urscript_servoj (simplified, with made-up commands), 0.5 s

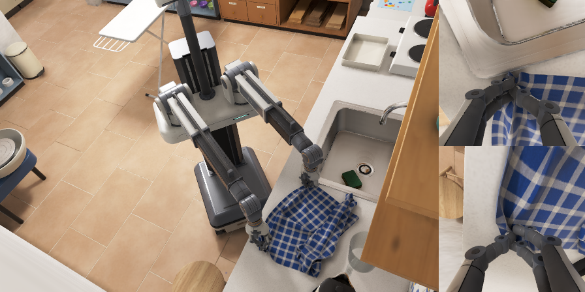R joints -13 87 263 -4 -69 -52, 791 -14 930, 31 1 -95, 39 91 14, 0, tips 0 -2 145, 12 10 148, -12 -4 145. L joints 12 87 143 0 -89 -168, 595 288 929, -2 -1 -100, 91 42 -3, 0, tips 0 5 146, 12 -4 146, -12 -4 147. Torso joints 689. Camera 1329 -107 2336, -62 4 -78, 28 94 -17
right: servoj([-0.2265, 1.5188, 0.263, -0.0635, -1.2073, -0.9006])
right: rq_move(255)
right: set_thumb([0.000, -0.002, 0.145])
right: set_index([0.012, 0.010, 0.148])
right: set_middle([-0.012, -0.004, 0.145])
left: servoj([0.2151, 1.5270, 0.143, 0.0047, -1.5523, -2.9264])
left: rq_move(255)
left: set_thumb([0.000, 0.005, 0.146])
left: set_index([0.012, -0.004, 0.146])
left: set_middle([-0.012, -0.004, 0.147])
set_torso([0.689])

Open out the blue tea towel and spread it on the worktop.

right: servoj([-0.1952, 1.5951, 0.267, -0.0233, -1.3176, -0.8783])
right: set_thumb([0.000, 0.015, 0.135])
right: set_index([0.012, -0.010, 0.139])
right: set_middle([-0.012, -0.014, 0.139])
left: servoj([0.1892, 1.6230, 0.133, -0.0026, -1.6288, -2.8759])
left: set_thumb([0.000, -0.026, 0.125])
left: set_index([0.012, 0.018, 0.133])
left: set_middle([-0.012, 0.020, 0.133])
